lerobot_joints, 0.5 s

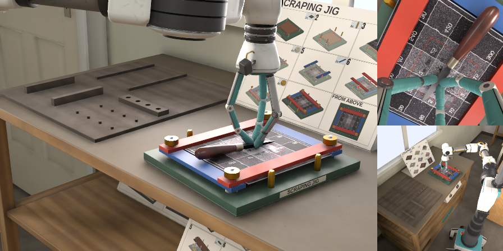R joints 76 80 -82 105 86 -85 -43, 480 -514 51, -3 1 -100, 36 93 0, 4, tips 0 -11 199, 2 5 198, -7 4 198. Torso joints 373. Base. Camera -529 -984 508, 80 49 -36, 52 -85 0
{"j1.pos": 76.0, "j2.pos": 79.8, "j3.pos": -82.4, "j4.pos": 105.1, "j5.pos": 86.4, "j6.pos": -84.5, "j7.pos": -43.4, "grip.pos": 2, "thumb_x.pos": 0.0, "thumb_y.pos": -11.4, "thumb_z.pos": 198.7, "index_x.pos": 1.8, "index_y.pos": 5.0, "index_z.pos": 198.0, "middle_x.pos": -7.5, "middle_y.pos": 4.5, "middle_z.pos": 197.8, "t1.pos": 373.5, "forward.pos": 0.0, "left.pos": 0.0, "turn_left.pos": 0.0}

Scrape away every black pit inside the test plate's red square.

{"j1.pos": 74.7, "j2.pos": 77.9, "j3.pos": -80.9, "j4.pos": 107.4, "j5.pos": 85.1, "j6.pos": -85.6, "j7.pos": -52.4, "grip.pos": 0, "thumb_x.pos": 0.0, "thumb_y.pos": -6.0, "thumb_z.pos": 197.6, "index_x.pos": -2.6, "index_y.pos": -1.4, "index_z.pos": 195.9, "middle_x.pos": -2.2, "middle_y.pos": 1.7, "middle_z.pos": 196.6, "t1.pos": 373.9, "forward.pos": 0.0, "left.pos": -0.4, "turn_left.pos": 0.0}
